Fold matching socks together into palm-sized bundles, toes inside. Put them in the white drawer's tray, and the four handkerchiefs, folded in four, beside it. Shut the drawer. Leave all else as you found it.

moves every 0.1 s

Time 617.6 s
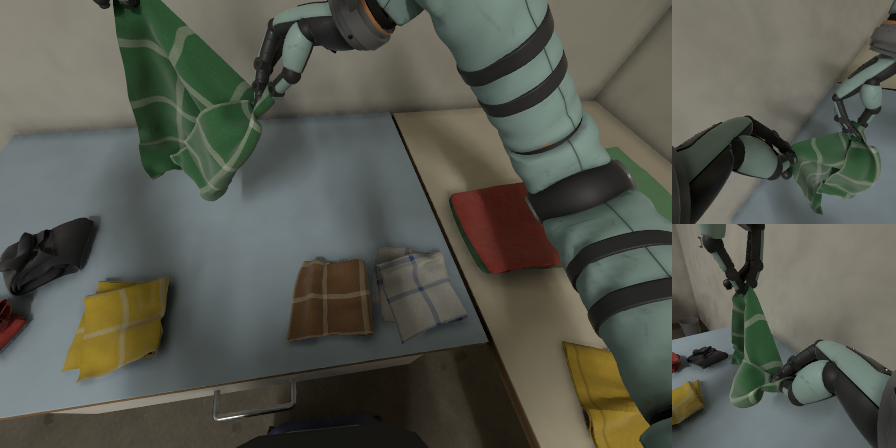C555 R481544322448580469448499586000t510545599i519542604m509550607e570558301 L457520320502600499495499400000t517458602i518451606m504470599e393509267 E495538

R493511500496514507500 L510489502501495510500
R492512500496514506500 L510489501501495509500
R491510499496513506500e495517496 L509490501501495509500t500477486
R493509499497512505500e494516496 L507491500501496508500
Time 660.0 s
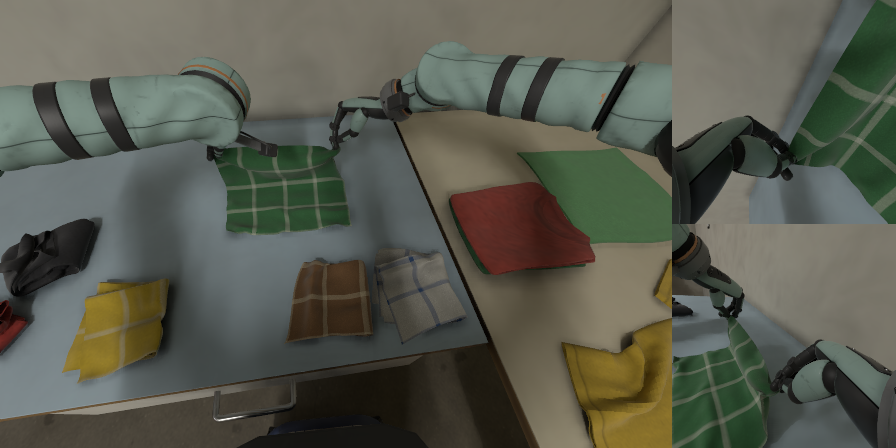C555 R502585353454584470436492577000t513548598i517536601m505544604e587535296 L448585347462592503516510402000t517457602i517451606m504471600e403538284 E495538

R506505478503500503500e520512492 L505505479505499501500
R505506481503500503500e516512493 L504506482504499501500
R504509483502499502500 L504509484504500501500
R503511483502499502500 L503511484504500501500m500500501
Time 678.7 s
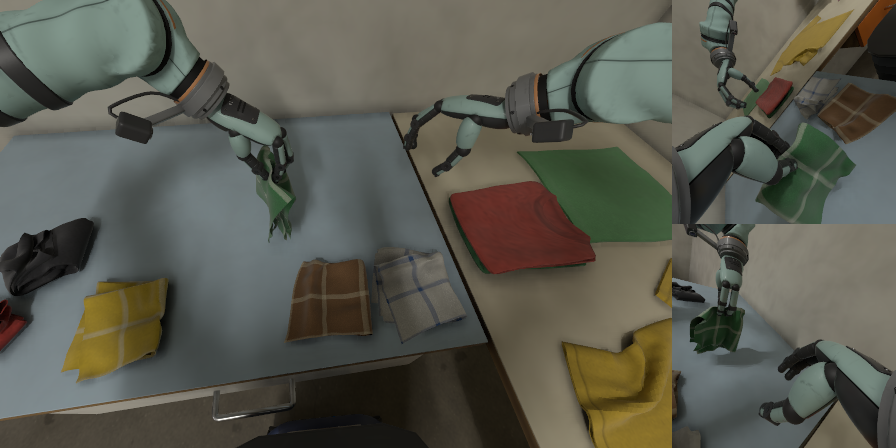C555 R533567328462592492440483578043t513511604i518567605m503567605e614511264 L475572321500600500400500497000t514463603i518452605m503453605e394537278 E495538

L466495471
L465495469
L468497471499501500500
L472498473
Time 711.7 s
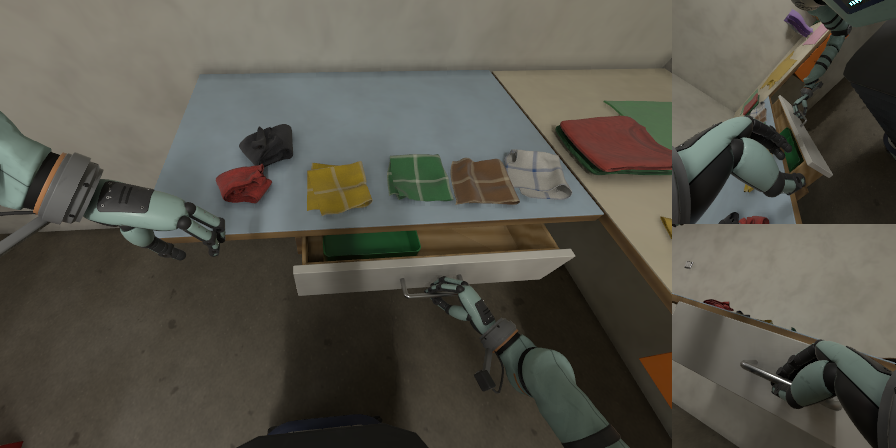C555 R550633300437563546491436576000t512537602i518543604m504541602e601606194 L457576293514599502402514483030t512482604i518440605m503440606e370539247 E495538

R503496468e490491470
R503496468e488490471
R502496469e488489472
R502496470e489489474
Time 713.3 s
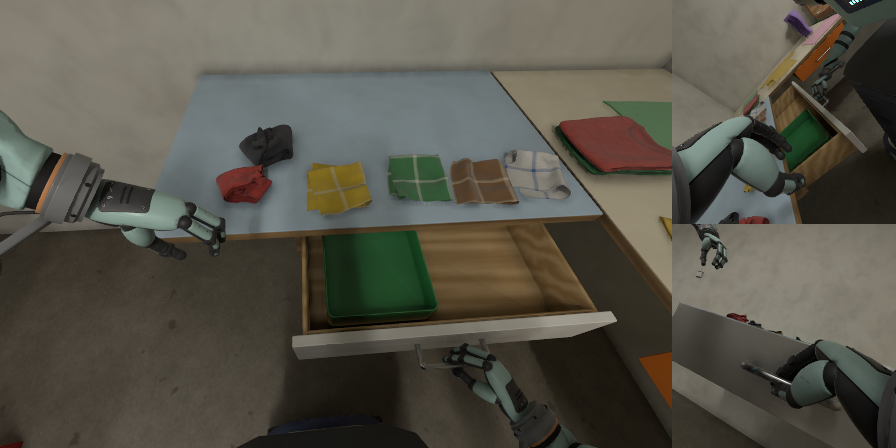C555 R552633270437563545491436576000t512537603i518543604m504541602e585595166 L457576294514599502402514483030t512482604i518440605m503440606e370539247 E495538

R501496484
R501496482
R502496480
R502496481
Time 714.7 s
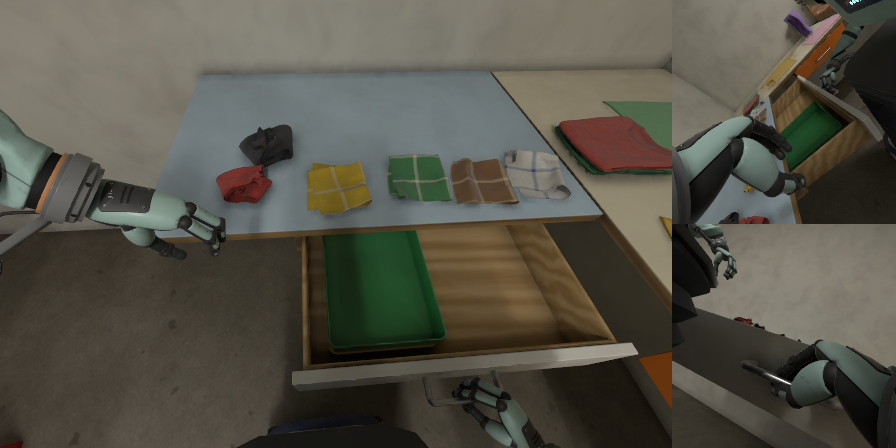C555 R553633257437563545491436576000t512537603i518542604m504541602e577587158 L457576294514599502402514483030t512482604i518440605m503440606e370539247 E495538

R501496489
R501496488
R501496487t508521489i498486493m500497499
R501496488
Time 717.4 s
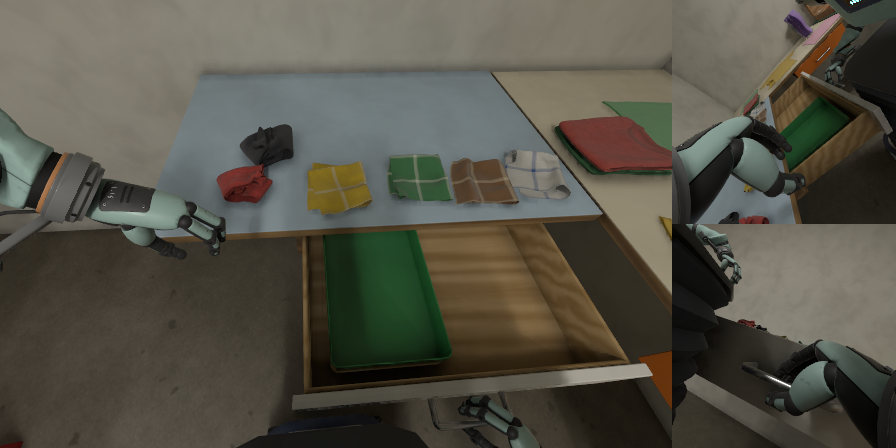C555 R554632250437563545490436576017t513524605i518554605m504554605e575581154 L457576294514599502402514483030t512482604i518440605m503440606e370539248 E495538

Rt500497500
hold
hold
R502498498
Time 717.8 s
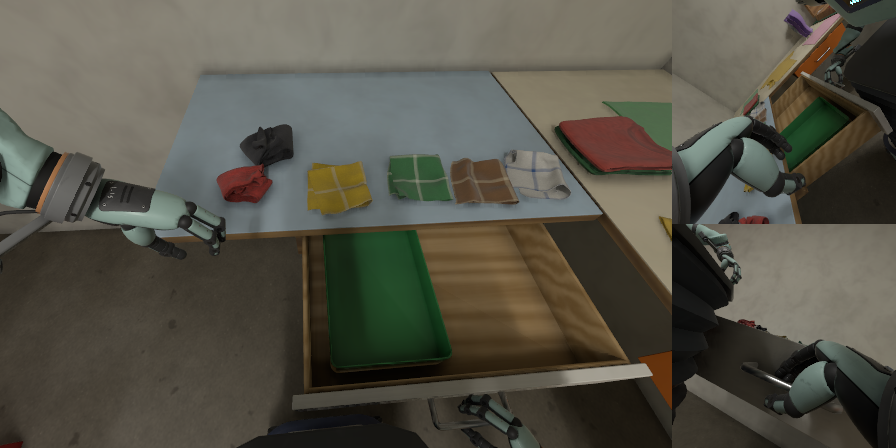C555 R554632250437563545490436576023t512522605i518557605m504557605e575581154 L457576294514599502402514483030t512482604i518440605m503440606e370539248 E495538

R504496496 L500498499500499500500t500502500i500497500m500498500
R507493494 L500498502500496501500t500503500m500497500
R510490492 L499499506500492501500t500502500i500498500
R511487492e497491495 L498499512500489501500t500505500i500496500m500495500
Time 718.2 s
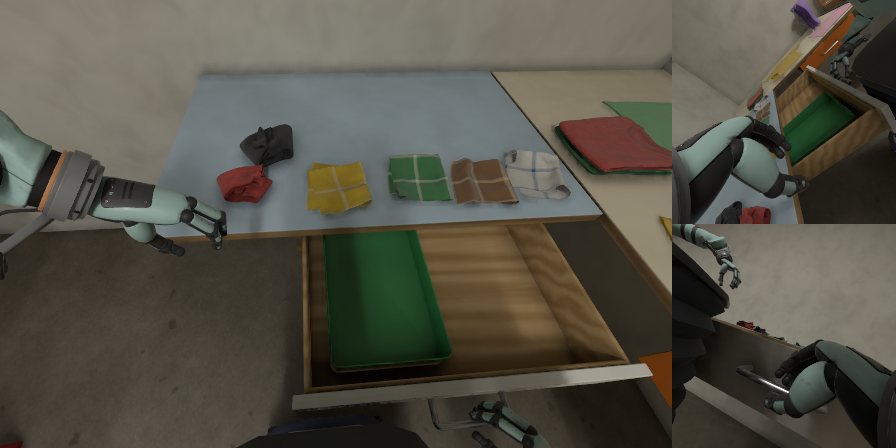C555 R558629247437563545490436576023t512522605i518557605m504557605e575578153 L457576296513599503404513475034t512484604i518437605m503437606e370539248 E495538

R512485493t500498500i500501500m500502500e495492495 L497499516499488502500t500502500i500498500m500498500
R513484495501499501500e501493497 L497500520499486502500t500507500i500494500m500494500
R514481497502498501500i500502500e502496498 L496500524500485502500t500502500i500498500m500499500
R515478497503497501500t500498500m500501500e498499499 L496500525500485502500t501507500i500493500m500494500
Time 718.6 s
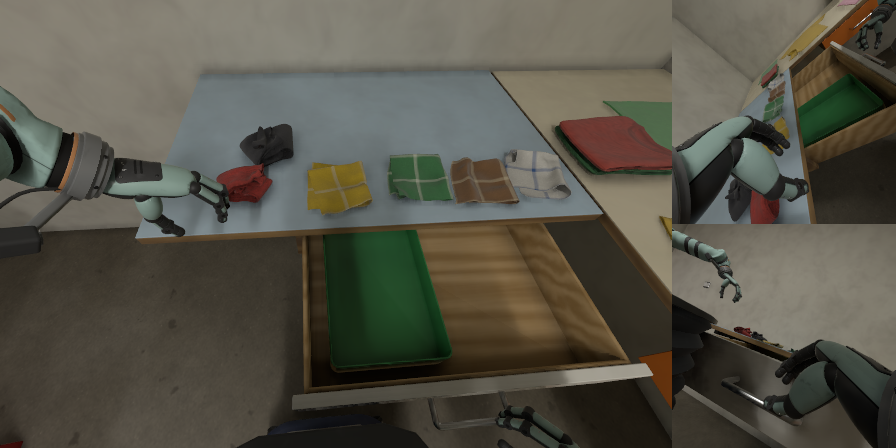C555 R563621245435562545489435575026t512520605i518558605m504559605e575575151 L455577306509600504411510455044t512489604i518433605m503432606e372538251 E495538

R515476497504496501500t500498500i500502500m500502500e500498499 L497500524500484502500t501502500i500498500m500499500
R513475498504496501500e502500500 L497500523500485502500t500507500i500493500m500493500
R510477499503496501500t500498500i500502500m500502500e502502501 L498500521500485502500t500502500i500499500m500498500
R508479505501495499500t500498500i500502500m500502500e507504503 L499501519500486502500t500507500i500494500m500493500
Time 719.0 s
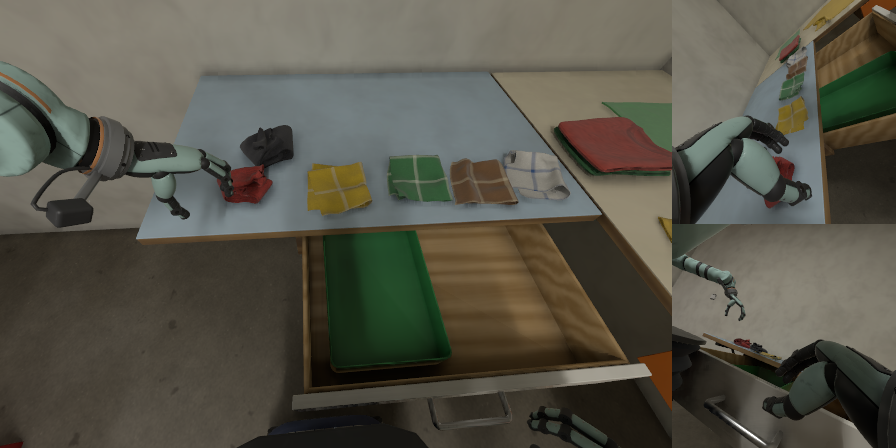C555 R569612245432560543484432571030t512518605i518560605m504561605e575574151 L454578317505600504424507435054t513494605i518428605m503428606e374539256 E495538

R506480513499495497500i500502500e512508507 L499501518500486501500t500502500i500498500m500498500
R505480523498495496500t501497500i500502500m500502500e518515512 L500501517499486501500t500507500i500493500m500493500
R505481530497495496500i500502500e530516518 L500501517500486501500t500502500i500498500m500498500
R505482534497494495500t500497500i500503500m500503500e543513526 L501502516500487500500t500507500i500494500m500493500
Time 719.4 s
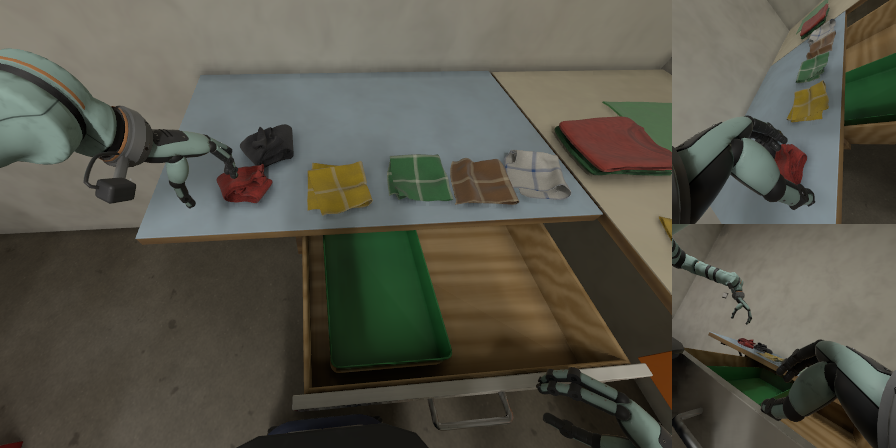C555 R571604256433566534474436573035t513516605i518563605m504563605e585579156 L453579325504600504439505421064t513499605i518422605m503422606e377539261 E495538

R506483538497494495500t500498500e551508532 L500502516500487500500t500503500i500497500m501497500
R506484538497495494500t500498500i500502500m500503500 L500503516500486501500t500506500i500494500m501494500
R506485536497494493500t500498500i500502500 L500503516500486501500t500503500i500497500
R506485536498493491500 L500504516499486501500t500505500i500495500m500495500
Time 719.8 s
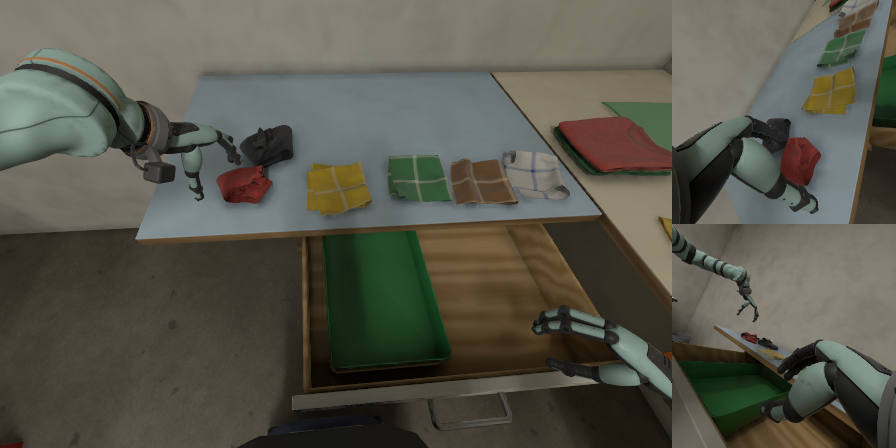C555 R574598272437574523460444572040t513513605i518565605m504566605e607580172 L453581332502600503457503410076t512505605i518417606m504417606e381540266 E495538

R507485538498492489500 L499504516499486501500
R508485541498492488500t500499500 L500504516500487501500t500504499i500496499m500496499
R508485543499492488500t500499500i500501500m500501500 L500506515500487501500
R507486541499491487500 L499507516500486500500t500503499i500497499m500496500
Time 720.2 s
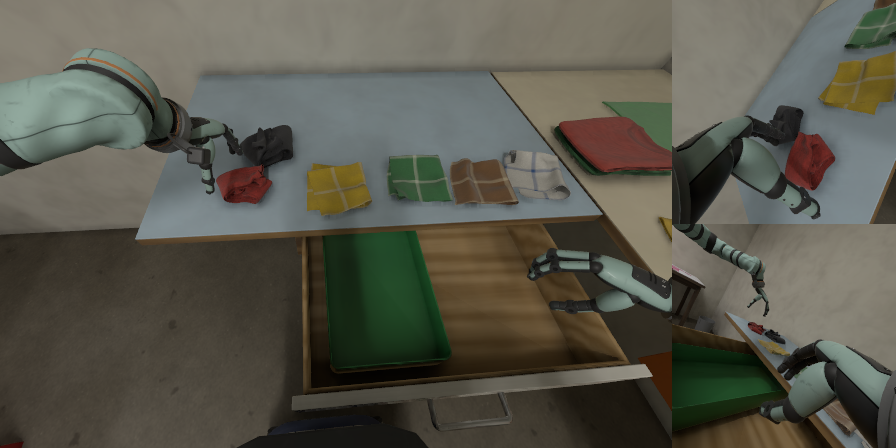C555 R577592290449585512441455567041t513512605i518566605m504567605e626572196 L453584340501600501477501403081t512509604i518412605m504413605e386542272 E495538

R507487539498491487500t500499500 L499508517500486500500
R506488535498492488500 L500512518500486500500
R505490529498492488500t500499500i500501500m500501500e509469547 L500517519499485500500
R504492521499493489500e505471536 L499516516499486501500
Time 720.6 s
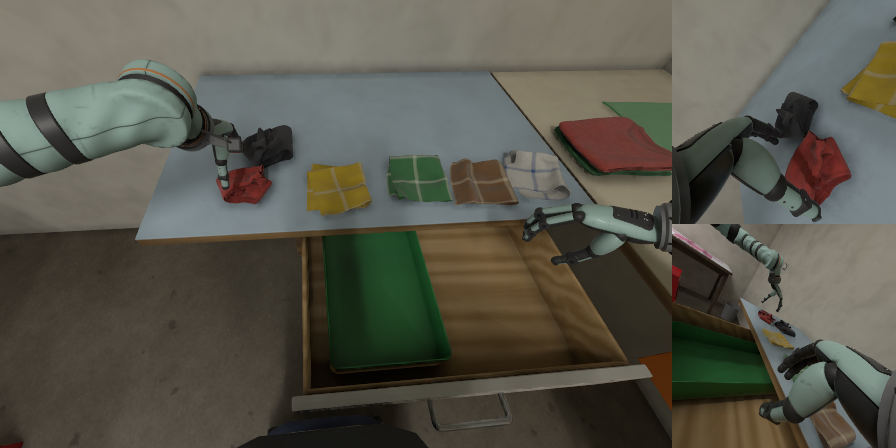C555 R581588304464593502425470559043t512512605i518567605m504567605e634559219 L453591348500600500499500400081t512510603i518410604m504410606e392544278 E495538

R502494513500495492500e502477524 L499512511500489501500
R501496505500498496500e500488514 L500505505501494500500
R500497500e500497504 L500500501501498500500
Re500499502
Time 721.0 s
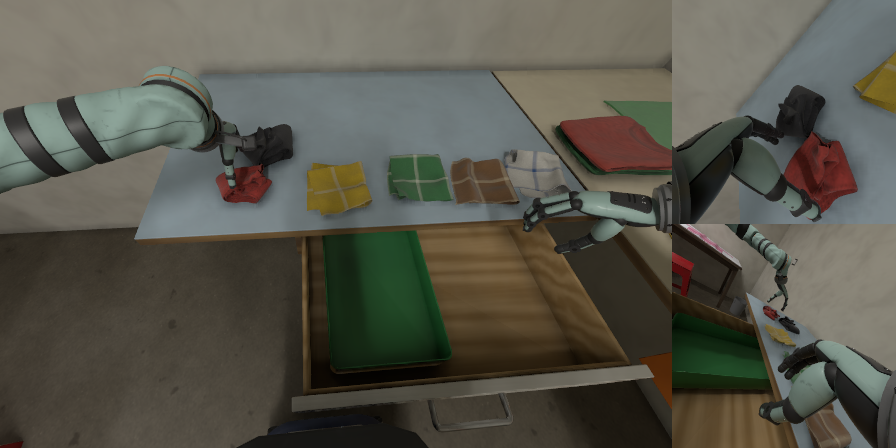C555 R582587306469595501422474557044t512512605i518567605m504568605e634553224 L453593350500600500507500400081t512510603i518411604m504410606e396546280 E495538

hold
L499498499
hold
hold
R498499498 L498498498
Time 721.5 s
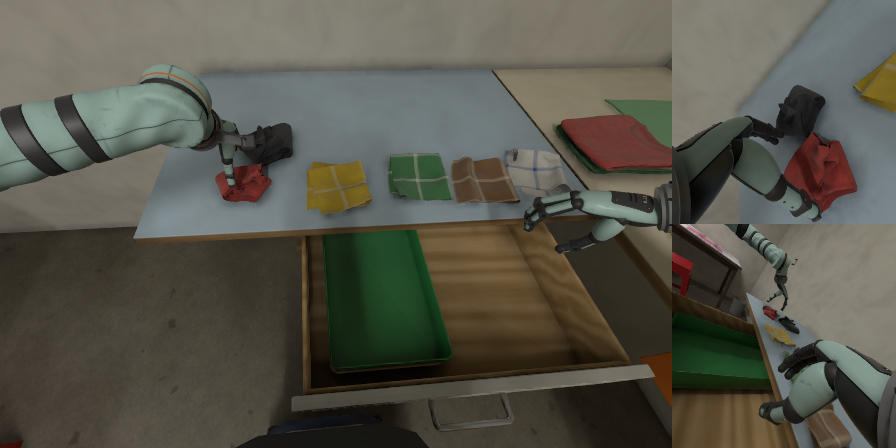C555 R582587306469595501422474557044t512512605i518567605m504568605e634552224 L453593350500600500507500400081t512510603i518411604m504410606e396545280 E495538

hold
R498499499
L499499499
R499498498
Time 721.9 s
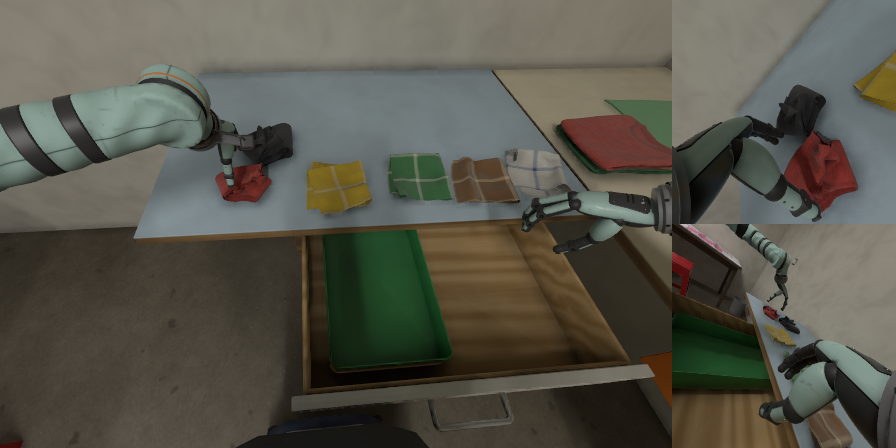C555 R581587306469595501422474557044t512511605i518567605m504568605e634553224 L453593350500600500507500400081t512510603i518411604m504410606e395546280 E495538

hold
L499502499
L499509499
L499516499
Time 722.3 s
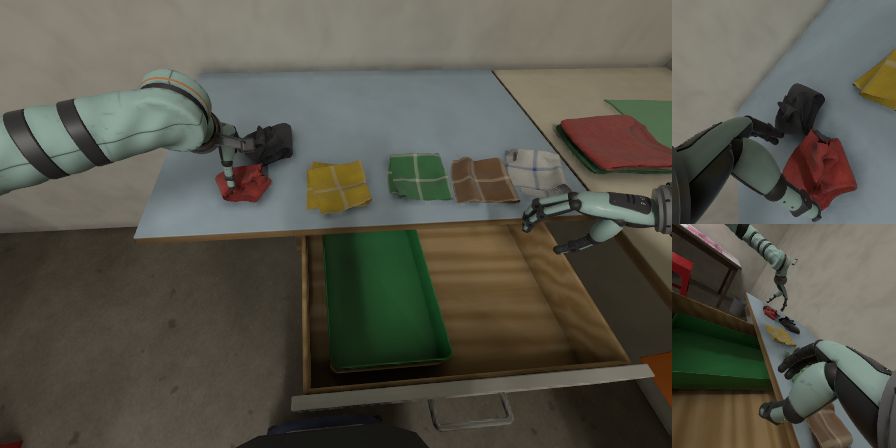C555 R581587306469595501422474557044t512511605i518567605m504568605e634553224 L453595350500600500507500400081t512510603i518411604m504410606e395547280 E495538

L498521498
L498520499
L499516499
L500512499
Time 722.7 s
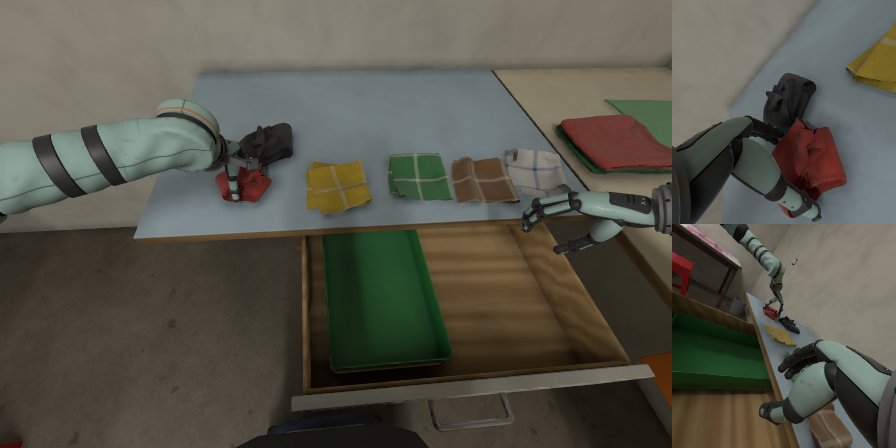C555 R581587306469595501422474557044t512511605i518567605m504568605e634553224 L453604350500600500507500400081t512510603i518411604m504410606e396552280 E495538

L500509498
L499504499
L499501499
hold
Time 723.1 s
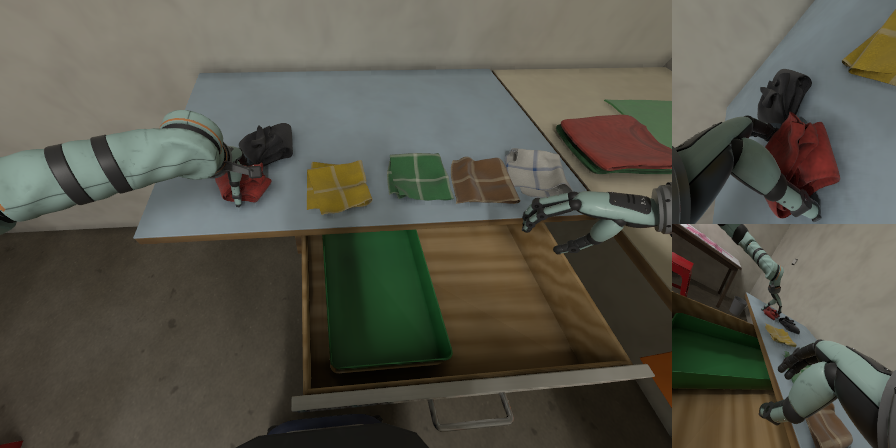C555 R581587306469595501422474557044t512511605i518567605m504568605e634553224 L453607350500600500507500400081t512510603i518411604m504410606e396553280 E495538

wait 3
Lm500501499
hold
hold
L499499499t500498501i500502501m499504500
hold
Lt500496501i500504501m500505501
Lt500493502i500502501m500502501
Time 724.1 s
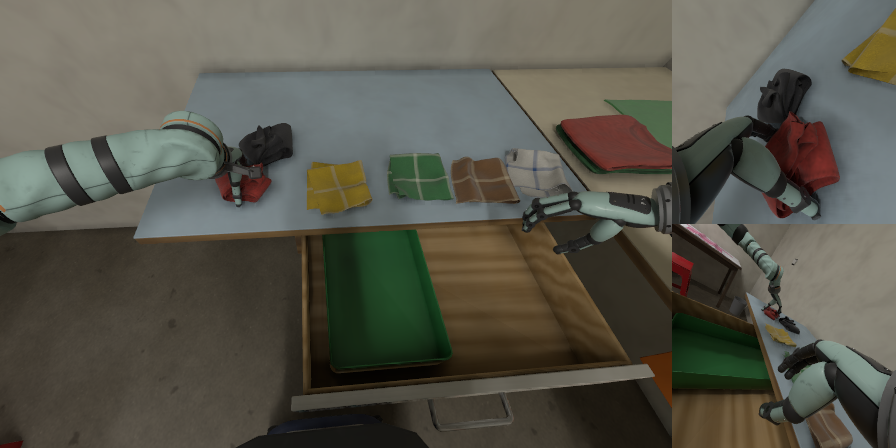C555 R581587306469595501422474557044t512512605i518567605m504568605e634553224 L453607350500600500507500400081t513508604i518413605m503413605e396553280 E495538

Lt500489502i499504501m501503501
Lt500486502i499505502m500505501
hold
hold
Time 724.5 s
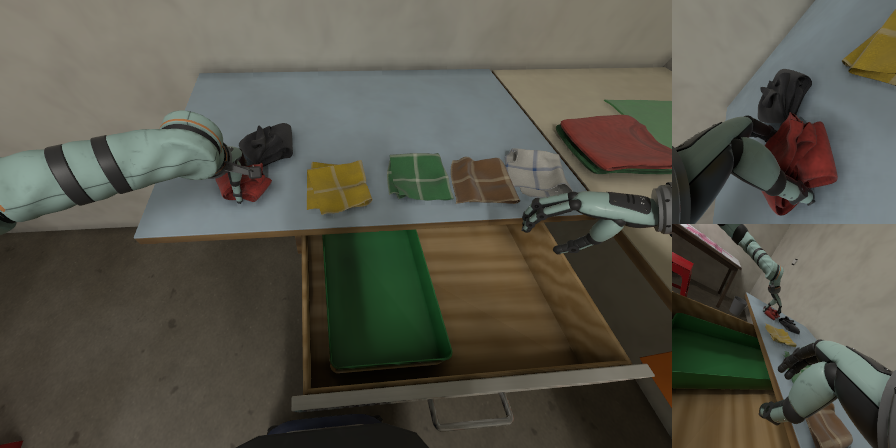C555 R581587306469595501422474557044t512511605i518567605m504568605e634553224 L453607350500600500507500400067t513497606i517418606m503416606e396553280 E495538

Lt500495500i500502500
L499500499t500495500
Lm500502500
Li500499500
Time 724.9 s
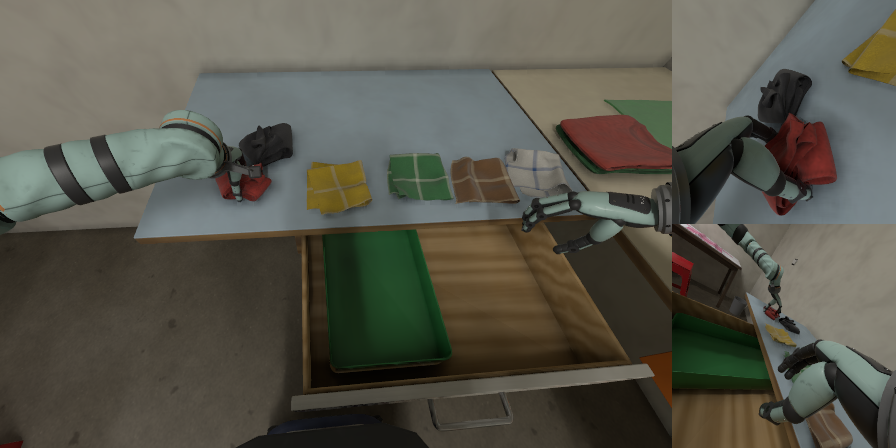C555 R581587306469595501422474557044t512511605i518567605m504568605e634553224 L453607350500600500507500400061t512494606i517423607m503418606e396553280 E495538

Lm500502500
hold
L499500498
Lt500496500
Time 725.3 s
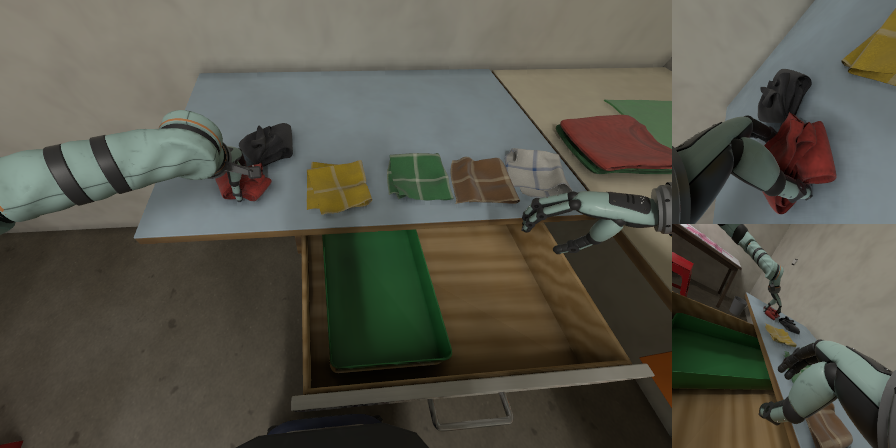C555 R581587306469595501422474557044t512511605i518567605m504568605e634553224 L453607350500600500507500400061t513493606i517421607m503419606e396553280 E495538

Lm500501500
Li500501500m500502500
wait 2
Lt500496499i500501500
Lm500501500
Lm500502500
Lt500495500i500503500m500504500
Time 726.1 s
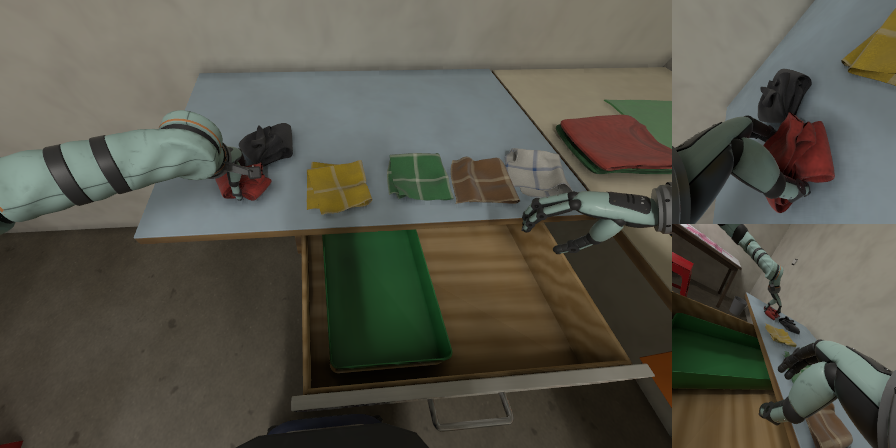C555 R581587306469595501422474557044t512511605i518567605m504568605e634553224 L453607350500600500507500400056t513490605i517422607m503420606e396553280 E495538

L500500498t500494499i500505499m500505499
hold
Lt501494499i500505499m500504500
Lt501493499i500507499m500506500
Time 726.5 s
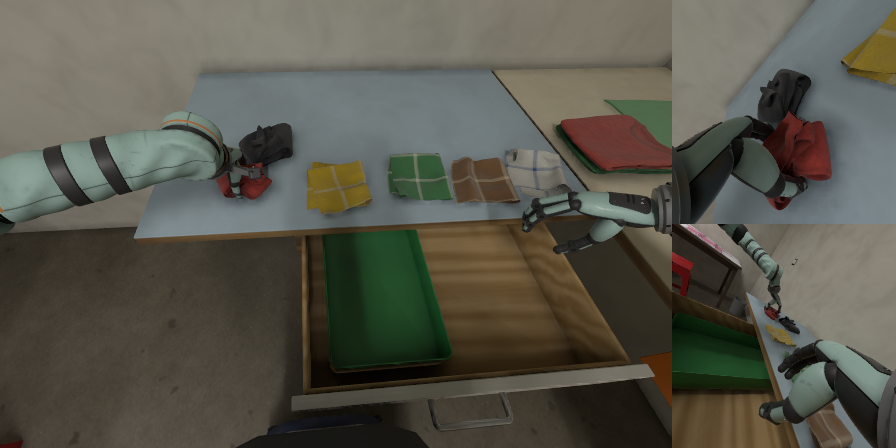C555 R581587306469595501422474557044t512511605i518567605m504568605e634553224 L453607350500600500507500400046t513485604i517426606m503426605e396553280 E495538

Lt501493499i500507499m500506500
Lt500493499i500507499m500506500
Lt500493499i500508500m500507500
Lt500494499i500507500m500506500
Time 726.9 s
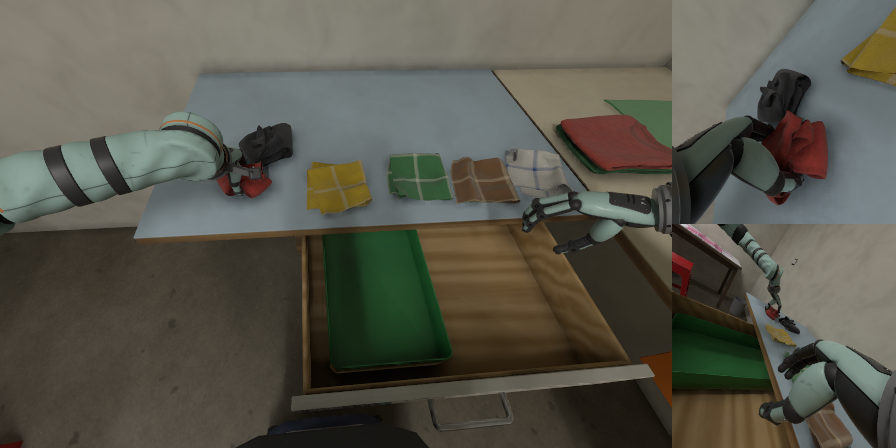C555 R581587306469595501422474557044t512511605i518567605m504568605e634553224 L453607350500600500507500400031t513477603i517433605m503433605e396553280 E495538

Lt500494499i500507499m500506499
Lt500495499i500507499m500505499
Lt500495499i500506499m500505499
Lm500504500
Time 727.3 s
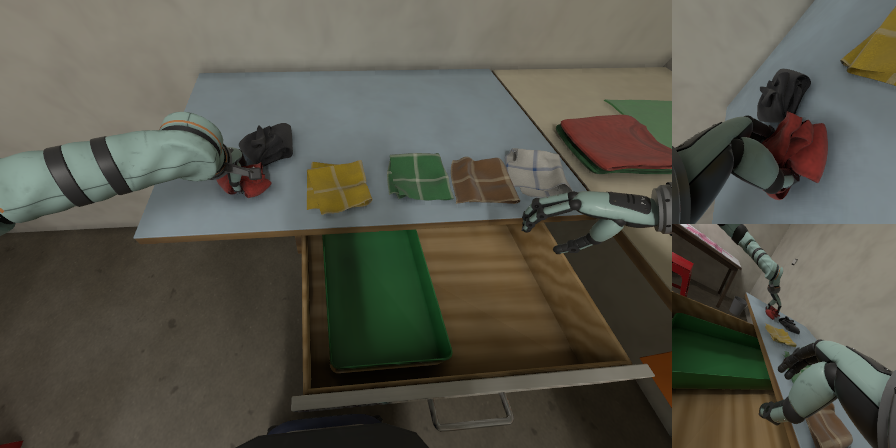C555 R581587306469595501422474557044t512511605i518567605m504568605e634553224 L453607350500600500507500400020t513472602i517440604m503439604e396553280 E495538

Lt500496499i501504499m500503500
Li501504500m500503500
L499497499t500497500
L499494498t500497500m500502500
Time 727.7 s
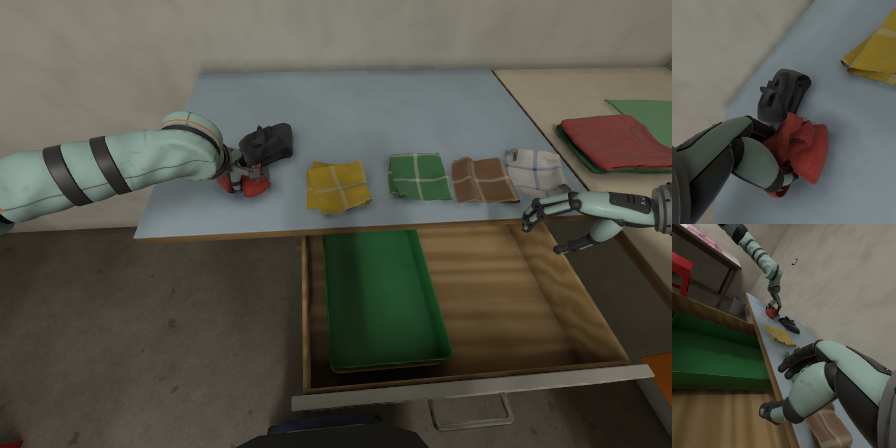C555 R581587306469595501422474557044t512511605i518567605m504568605e634553224 L453607349500600500507500400015t514470602i518443604m503442604e396553280 E495538

L499491498t500497500i500503500m500502500
L500489499t500496499m500503500
L500488499t500496499i500503499m500503500
L500488498m500503500
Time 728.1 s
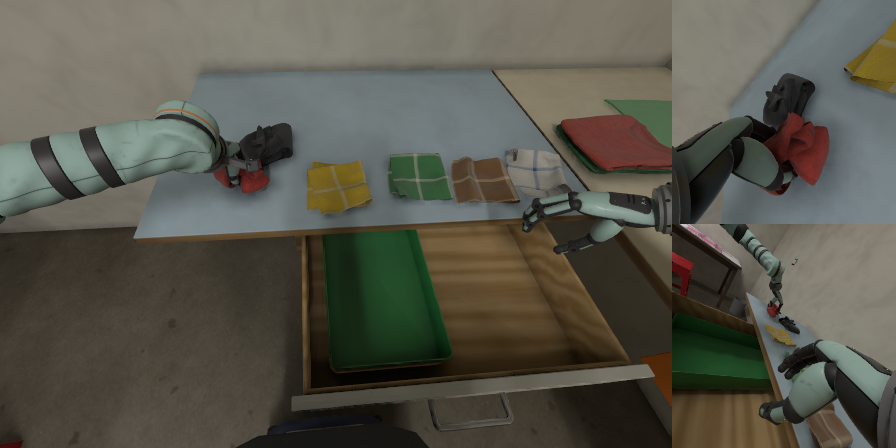C555 R581587306469595501422474557044t512511605i518567605m504568605e634553224 L453602349500600500507500400011t514468602i518445604m503444604e395551280 E495538

L500486496t500498500i500502500
L501484495t500499500i500501500
L503483494t499500501i500500501m500501500
L503484494t499501500
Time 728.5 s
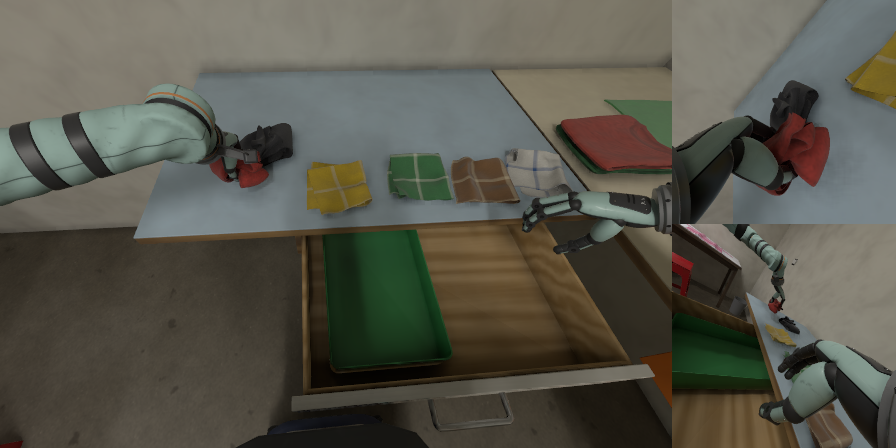C555 R581587306469595501422474557044t512511605i518567605m504568605e634553224 L454596347500600500507500400012t513470603i518445605m503445605e395548280 E495538

L503487495t499501500i500499500
L501490496t500501500
L500495497t500501501
Lt500501501
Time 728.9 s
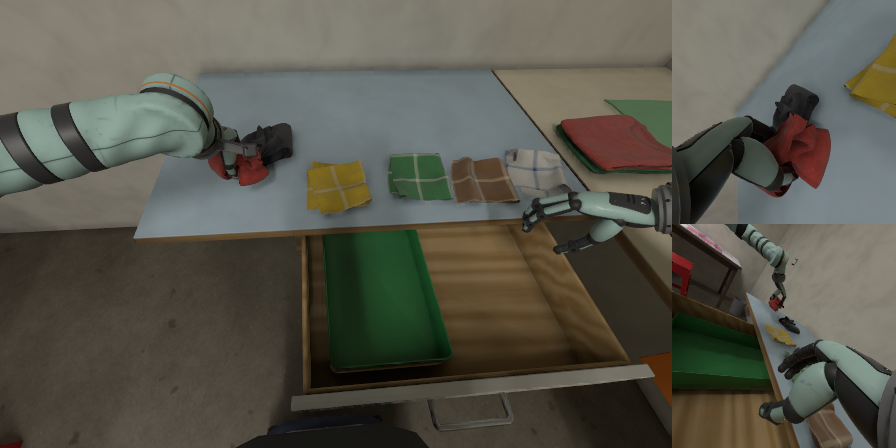C555 R581587306469595501422474557044t512511605i518567605m504568605e634553224 L455593346500600500507500400015t513472604i518444605m503445605e394546279 E495538

hold
hold
L504498497i500500501
L509497494500501500500t500501500e505497503
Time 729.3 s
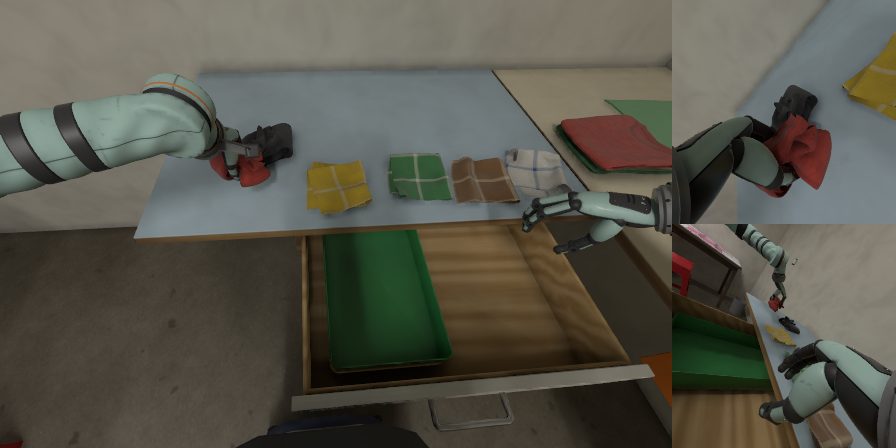C555 R581587306469595501422474557044t512511605i518567605m504568605e634553224 L456593346500600500507500400016t513473604i518443605m503445605e395546280 E495538

L516496490500502500500t500502500i500501500e508496505
L522496487500502500500t500503500i500502500
L528496484500502499500m500500501
L532495482500502499500i500502500m500501500
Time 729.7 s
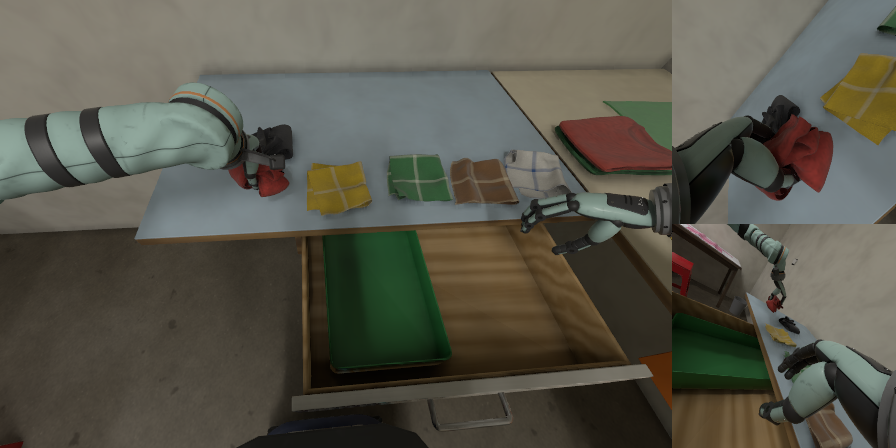C555 R581588306469595501422474557044t512511605i518567605m504568605e634553224 L467592340500600500504500400018t513476604i518445605m503445605e399545283 E495538

L534495481500502500500m500501500
L535496480500502500500t500499500i500501500
L534496480500502500500i500501500
L532497480500502500500
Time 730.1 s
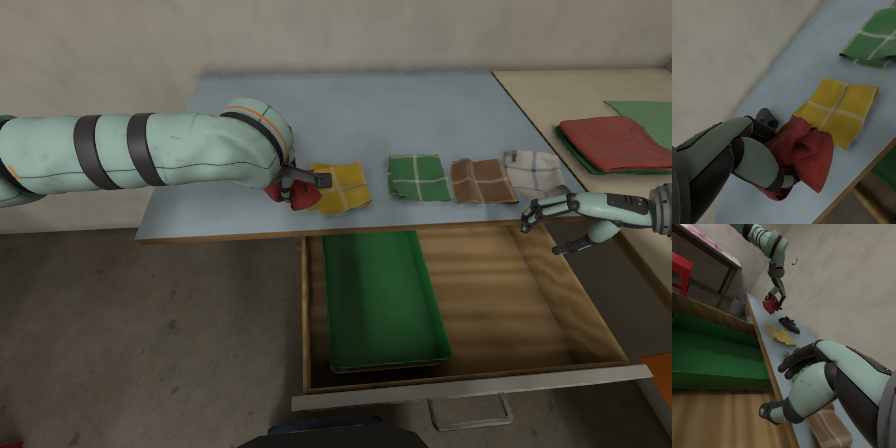C555 R581588306469595501422474557044t512511605i518567605m504568605e634553224 L482591332500600500501500400017t513475605i518446605m503446605e408543288 E495538

L532499480
L532500480500501500500
L533501479
L534502478500501499500
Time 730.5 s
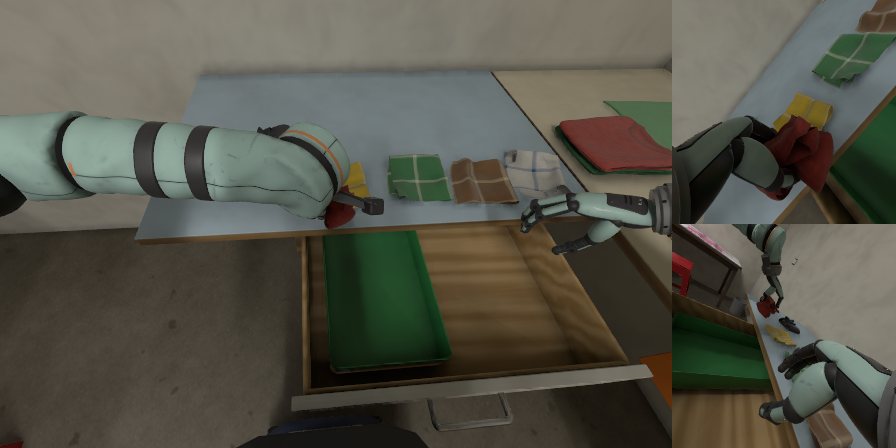C555 R581588306469595501422474557044t512511605i518567605m504568605e634553224 L497592323500600500499500400017t513475605i518446605m503446605e421542292 E495538

L534504477499502499500t500499500
L533504477
L530505479500501500500
L526507480
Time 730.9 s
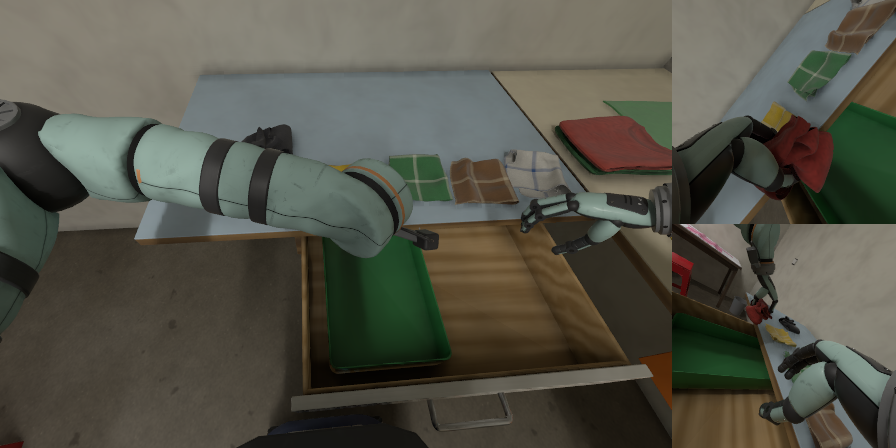C555 R581588306469595501422474557044t512511605i518567605m504568605e634553225 L511595313500600500497500400016t513475605i518446605m503446605e435541295 E495538

L521507484
R499498499 L516508487
L511513489500501499500
L509518491
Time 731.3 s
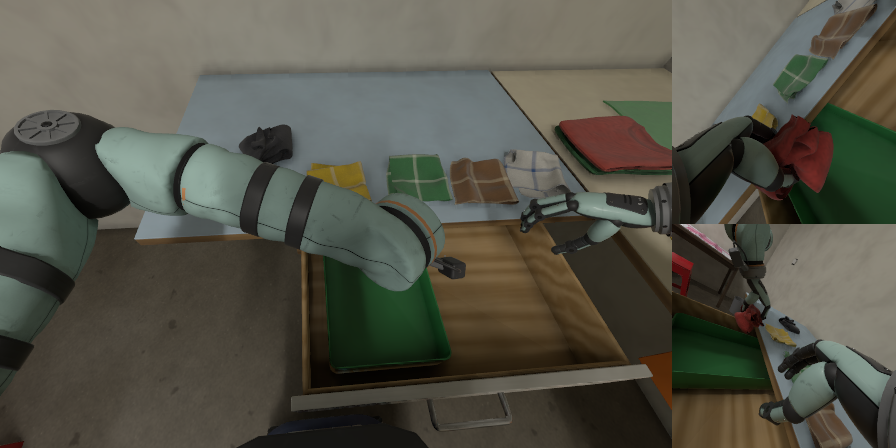C555 R581588306469595501422474557044t512511605i518567605m504568605e634553225 L518601308500600500497500400016t513475605i518446605m503446605e443544295 E495538

L507523492
L506526493
L505528494
L503527495i499501500
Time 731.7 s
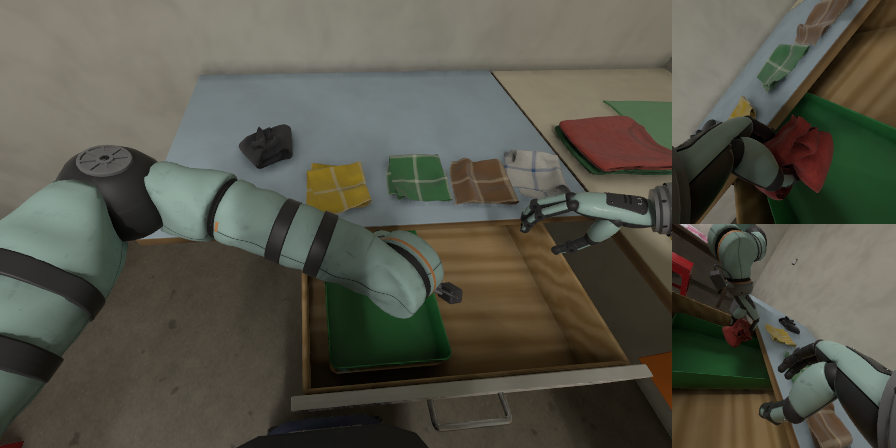C555 R581588306469595501422474557044t512511605i518567605m504568605e634553225 L521613306500600500497500400016t513475605i518446605m503446605e448552294 E495538

L502524497
L501522498
L500521499
L500520500
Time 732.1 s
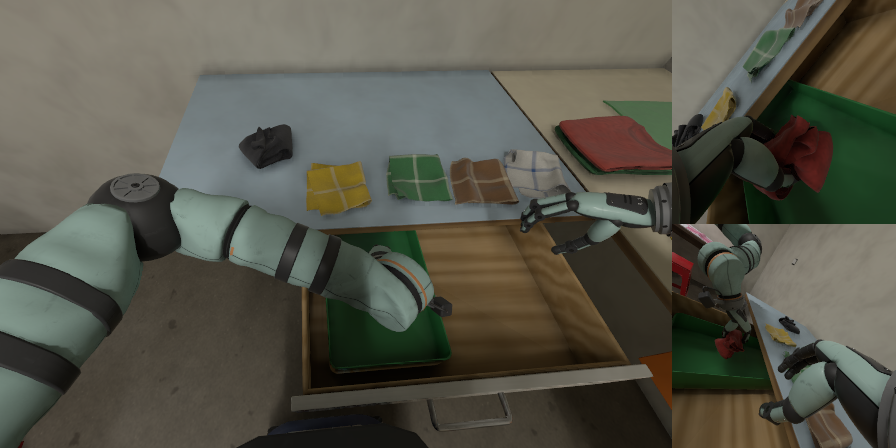C555 R581588306469595501422474557044t512511605i518567605m504568605e634553225 L522624306500600500497500400016t513475605i517447605m503446605e449559293 E495538

L499519500
L500517500t500500499i501501499
L500514500
L499512499
